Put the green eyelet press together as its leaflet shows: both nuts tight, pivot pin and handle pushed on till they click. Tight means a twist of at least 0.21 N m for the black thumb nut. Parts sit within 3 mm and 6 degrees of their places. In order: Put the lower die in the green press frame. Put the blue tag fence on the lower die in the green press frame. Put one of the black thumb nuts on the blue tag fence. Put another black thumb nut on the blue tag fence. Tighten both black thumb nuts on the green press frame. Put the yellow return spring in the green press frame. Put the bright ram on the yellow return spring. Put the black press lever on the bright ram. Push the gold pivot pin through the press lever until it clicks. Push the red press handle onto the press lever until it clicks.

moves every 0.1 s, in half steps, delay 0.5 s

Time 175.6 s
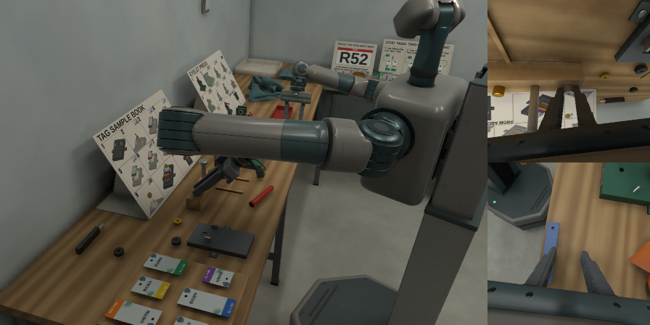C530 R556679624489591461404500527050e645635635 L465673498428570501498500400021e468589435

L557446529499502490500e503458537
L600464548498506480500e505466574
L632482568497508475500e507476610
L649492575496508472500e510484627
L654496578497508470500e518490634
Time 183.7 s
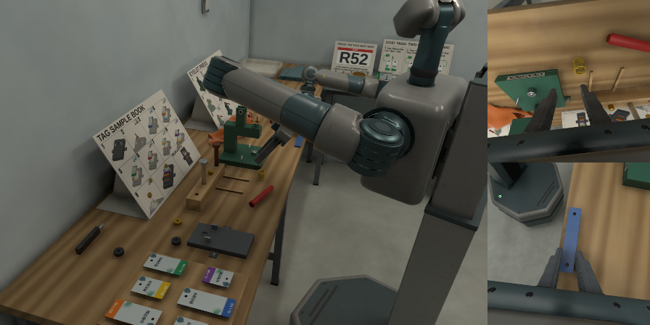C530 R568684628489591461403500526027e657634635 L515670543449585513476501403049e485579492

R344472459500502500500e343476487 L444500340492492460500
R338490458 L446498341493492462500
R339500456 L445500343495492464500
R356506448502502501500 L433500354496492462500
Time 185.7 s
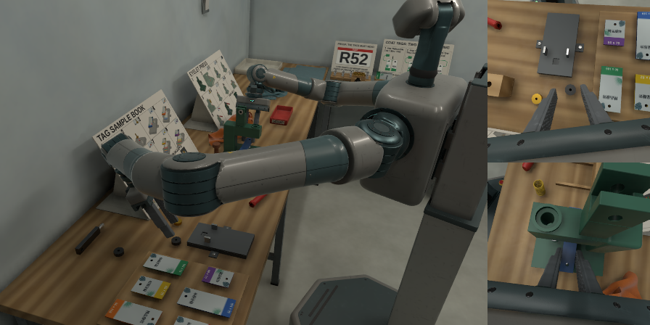C530 R508673586489592461404500527027e597633623 L454675453543590500498501400049e479592390

hold
hold
hold
R503498502 L503496502
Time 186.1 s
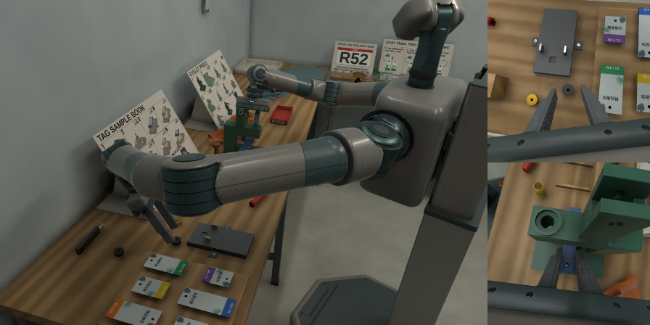C530 R508673585489591461404500527027e597634623 L454678452542591499498500400049e479593390

R505500503 L504496505
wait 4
R503502499
R503508499499500502500
R503512499
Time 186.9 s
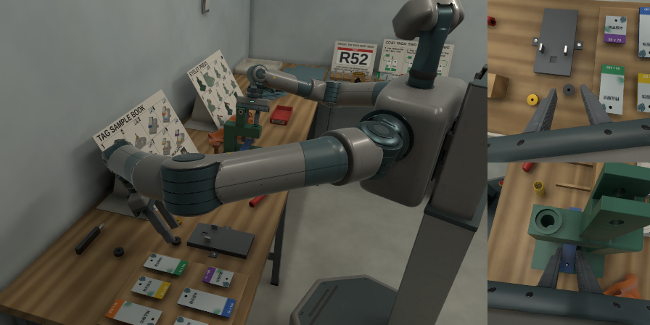C530 R508673586489591461404500527027e597634623 L454678453542591499498500400049e479593391

R503514499
hold
R503506499
hold
hold
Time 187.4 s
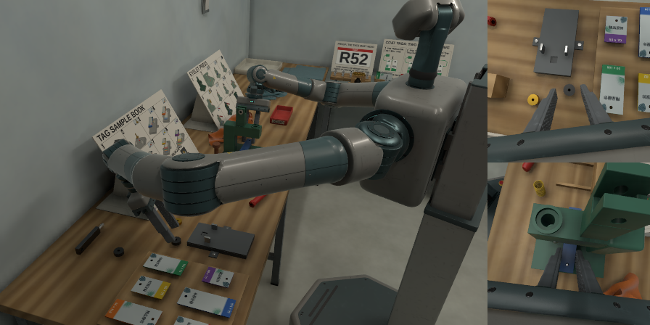C530 R508674586489591461404500527027e598634623 L454678453542591499498500400049e479593391

R503506499 L506504499
R503514499 L507514500
R503520499 L510526499
R502522501 L513534499
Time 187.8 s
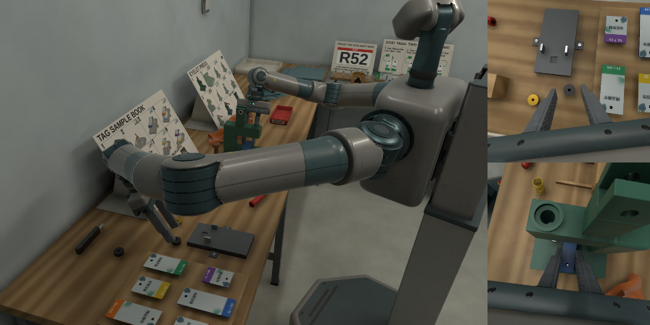C530 R508676586489591461404500527027e598635623 L454678453542591499498500400049e479593391

L514534500
R503508499500500500515 L513530499
R503502499 L510518499
hold
hold
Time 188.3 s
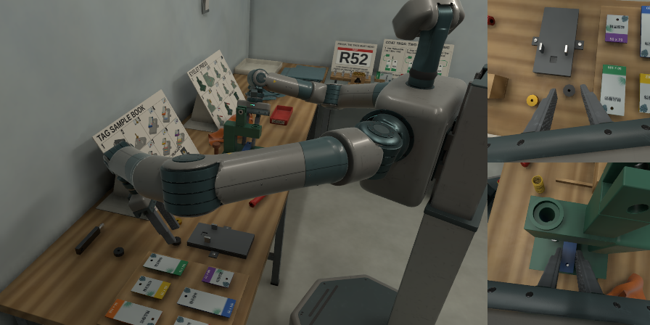C530 R508678586489591461404500527027e598637622 L455680453542591499498500400049e479594391

R503496502 L502500501500500500460
R505484508 L502498501500500500460
R508466517 L502494501500500500465
R517442537500504500500 L503478499
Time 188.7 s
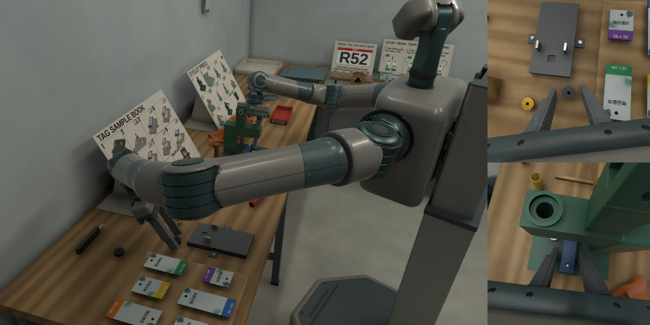C530 R508680586489591461404500527042e598637622 L457685453542591499498500400049e479596390

R529422559500508500500 L503456502500496500500
R545412582502512501500 L504414505500482500500
R561410599503516499500 L505376508500466500500e520462468
R568408611503520499500 L505346510500452500500
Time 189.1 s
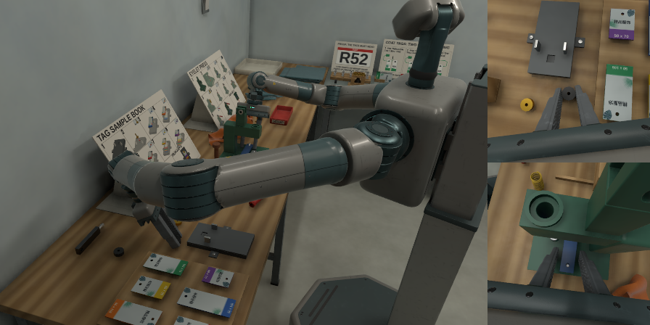C530 R508679586489591461404500527042e599636622 L457685453542591499498500400027e479596391

R572408616501522498500 L506332513500442500500
R571410617501522498500 L505328515501438498500
R571410617501522498500e571428537 L503326514501436498500
R571412617503522499500e570424535 L503326514499434497500
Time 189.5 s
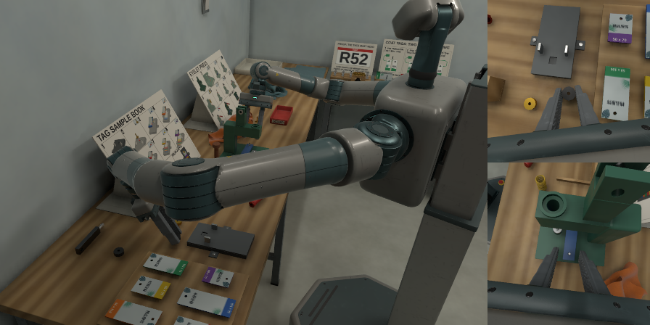C530 R513668595487591462405500531042e604630628 L457678453542591501502500400027e481593387

R572410618503522499500 L503326514499434497500
R573412617503522499500e564426526 L507336523501434498500
R570412615501522498500e556426521 L511350535501436498500
R561424599501520498500e547434515 L522382563500436500500
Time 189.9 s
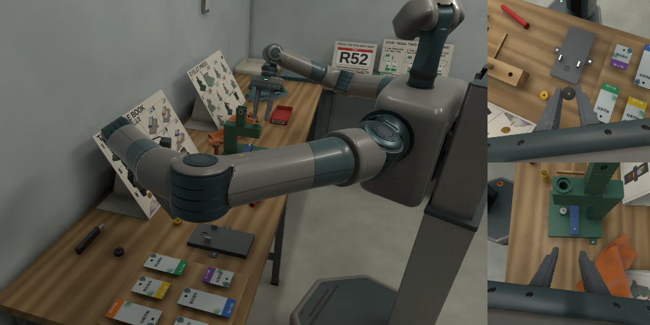C530 R523655612483592464409500542042e615621634 L457654455539591514531501405027e486587380

R550440578501516498500 L534416592500434500500
R533462549 L547452624500434500500
L555476645501434498500e484460537
L559488658503434499500e477454552
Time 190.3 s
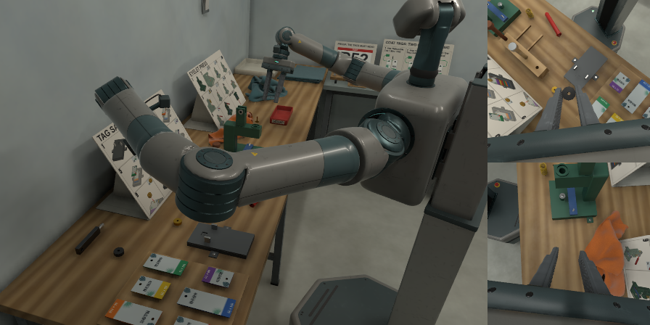C530 R533642630480592467415500552042e626610639 L457628458533591526562500421027e489582376

L562494661503434499500e474444564
L564496662503434499500e472438579
R503498499 L565498661503434499500e470430597
L563498660503434499500e473420615
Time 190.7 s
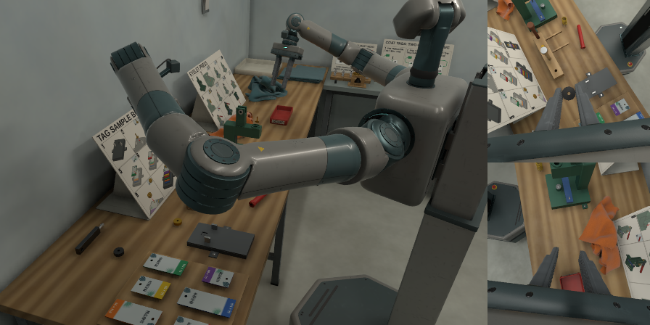C530 R540633642478592469419500559042e630603640 L462615472522591535585500447027e489577379

L563500660503434499500e477410632
L563498660503434499500e484404650
L563498660503434502500e494400668
L563498660503434502500e506400686
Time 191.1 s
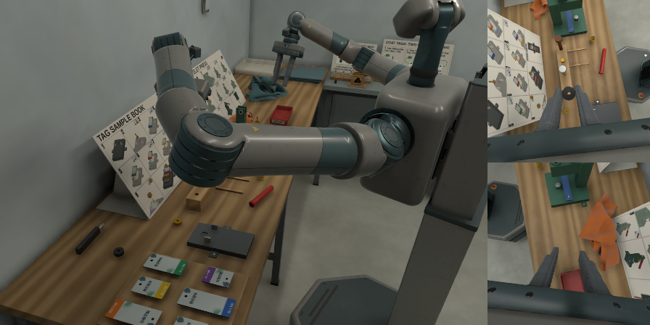C530 R541632643478593470419500559042e631603640 L470615496509591540598500479027e485568389

L564500658502436501500e520402699
L564498658502436501500e537408709
L562500657502434501500e551418716
L563500655502434501500e567432717
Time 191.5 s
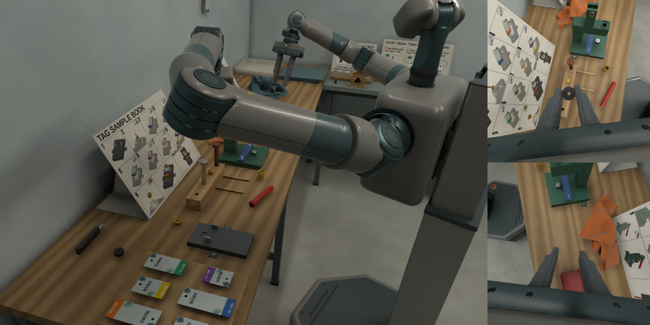C530 R541632643478593470419500559042e631603640 L479614520495591541599500514027e482553410

L562498654503434502500e581446718
L563498652503434502500e593464714
L564500651502434501500e602480710
L562506645502434501500
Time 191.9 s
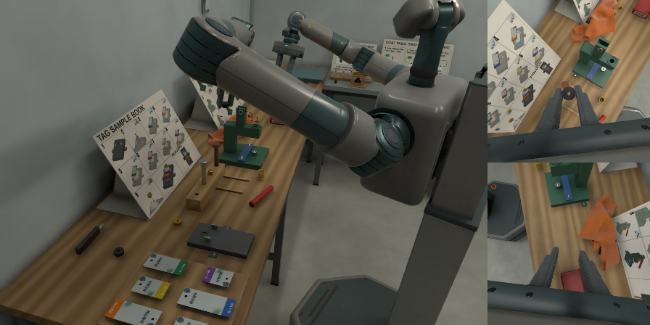C530 R541632643478593470419500559042e631603640 L489614544481591537589500546027e486538441

L558518633502434501500
L548546608502434501500
L537580577503436502500
L522618544502436501500
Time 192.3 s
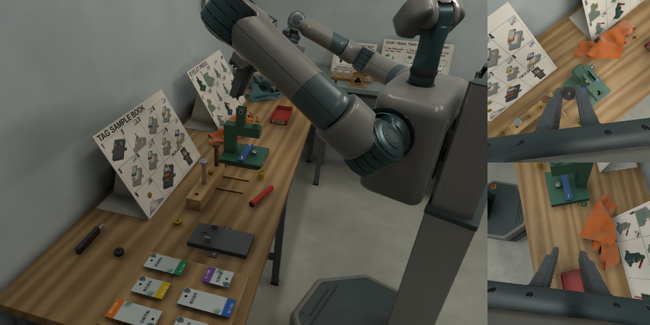C530 R541632643478593470419500559042e631603640 L498614568469591528567500574027e499531473

L511636521502438501500
L506610506502454501500e517574574
Le507552545
hold
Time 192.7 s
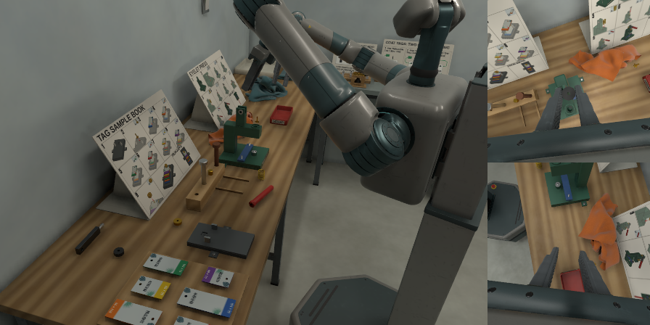C530 R541633643478593470419500559042e631603640 L506618588462591515538500593027e514534500

hold
hold
hold
hold
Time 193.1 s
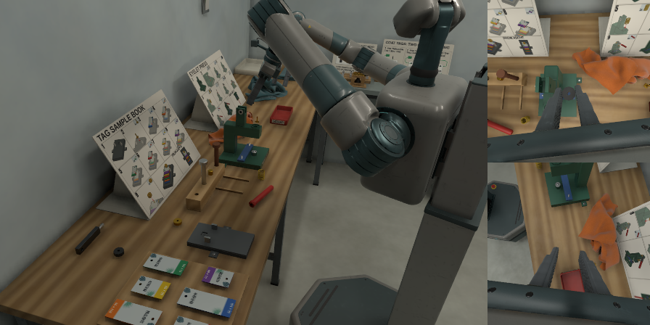C530 R541633643478593469419500559042e631603640 L508638592458591503507500600027e519545512

hold
R499496494 L500498496
R497496493 L499500494
hold
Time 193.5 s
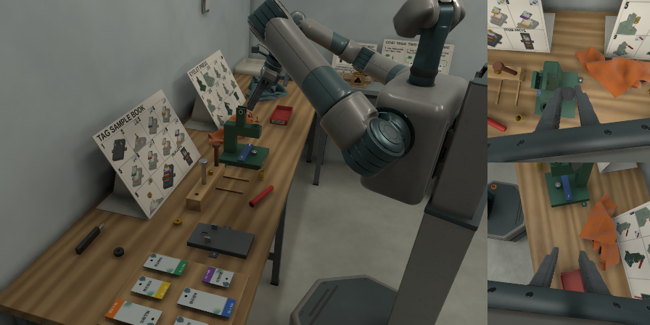C530 R541632643478593470419500559042e631603640 L508638592458591503506500600027e519545513

L499500494
hold
hold
hold
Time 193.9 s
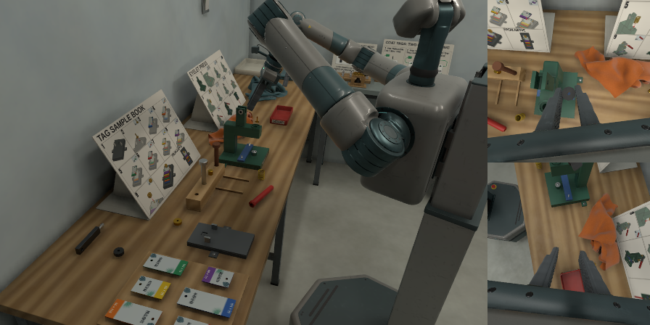C530 R541632643478593469419500559042e631603640 L508639592458591503506500600027e519545513

L502548497500480500500e494554529
L504598498500460500500e484606552
L506646499500444500500e479654567
L504658500499440502500e484672568
L503640495501450503500e490648553
L504610490501466503500e497610536
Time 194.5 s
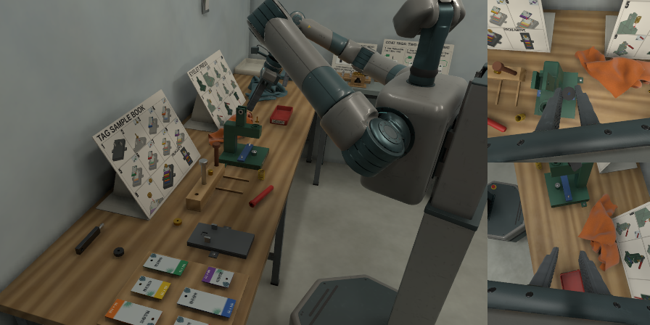C530 R540632642478593469419500559042e630603640 L508639592458591503506500600027e518546513

L501576487502480501500e496572518
L500550488e491552506
L499530490
hold
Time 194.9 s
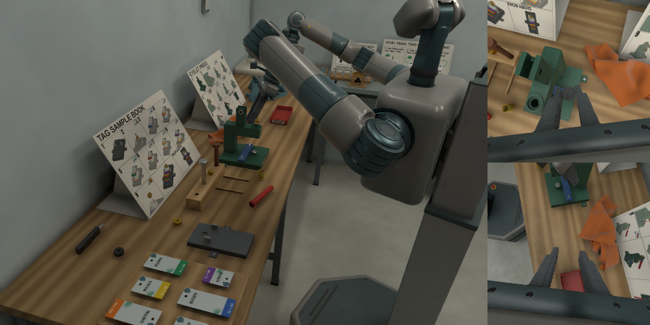C530 R540633643478593469419500559042e630603640 L509662592460591489476501597027e515569522

hold
hold
hold
hold
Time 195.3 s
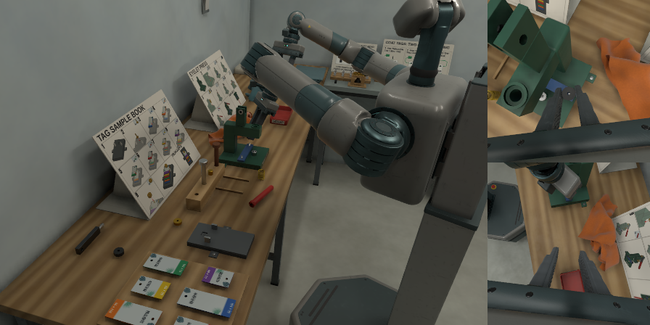C530 R541632642478593470419500559042e630603640 L509672591460591486468500595027e514578524

L500504500
L500508500500502500500
L500512500
L501512498
L501510498
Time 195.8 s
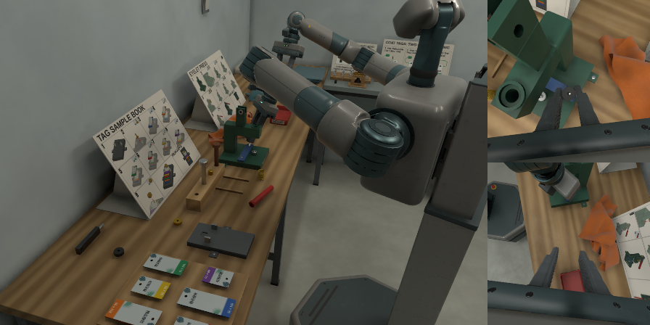C530 R540632642478593469419500559042e630603640 L509673590460591486467500595027e514578524

hold
hold
hold
hold
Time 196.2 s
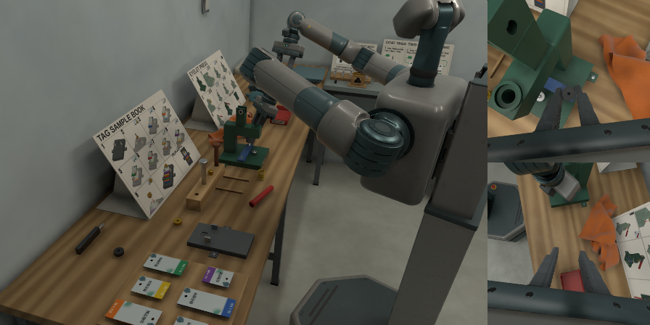C530 R540632642478593469419500559042e630603640 L509675591460591486468500595027e514580524

L500500496
L500502496
L500504496
L499506497500502500500
L501504498500514500500
L501502498502528501500
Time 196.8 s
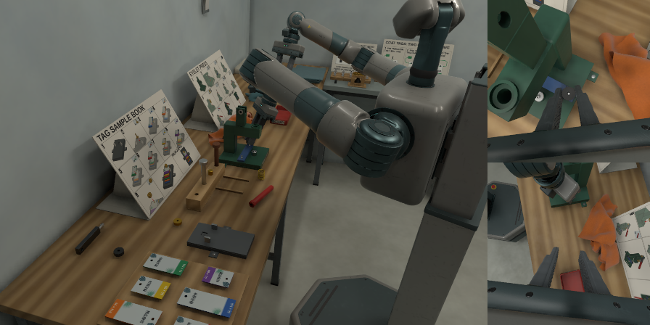C530 R540632642478593469419500559042e630603640 L509676591460591487468500595027e514580524

L501500498502540501500
L501500498500544500500
L501500498500534500500
L501500498500520500515
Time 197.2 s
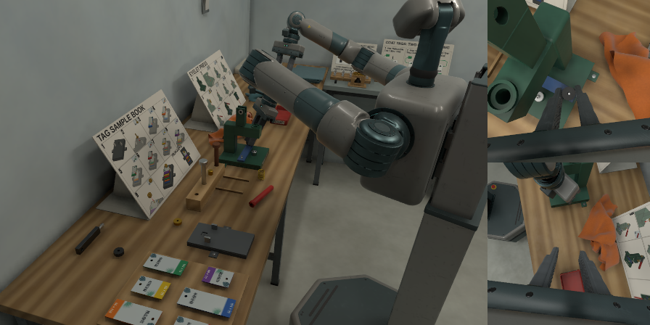C530 R540632642478593469419500559042e630603640 L509677591460591487469500595027e514581524

L501500498500510500506
L499498497
L499496497
L502492497
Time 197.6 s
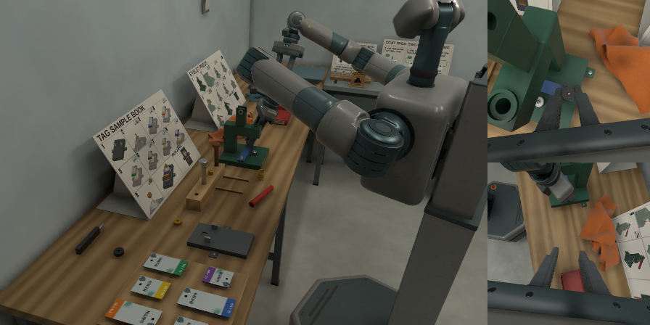C530 R540632642478593469419500559042e630603640 L509677591458590496490500599027e511578522

L508480498
L515460498500500500516
L520424498500502500500
L521388497500504500500
